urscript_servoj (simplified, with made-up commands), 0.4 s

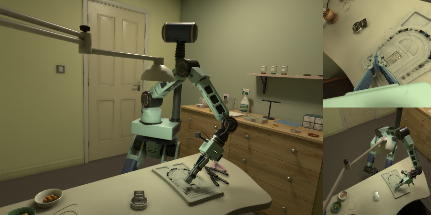R joints -56 51 2 87 -45 64 -24, 446 344 801, 42 -47 -77, -89 -40 -23, 0. Torso joints 279. Camera 1238 474 1232, -93 -31 -17, -33 94 5
servoj([-0.9841, 0.8905, 0.0393, 1.5132, -0.7777, 1.1156, -0.4159])
rq_move(255)
set_torso([0.279])

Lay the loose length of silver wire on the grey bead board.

servoj([-0.9857, 0.9031, 0.0411, 1.4857, -0.7757, 1.1263, -0.4235])
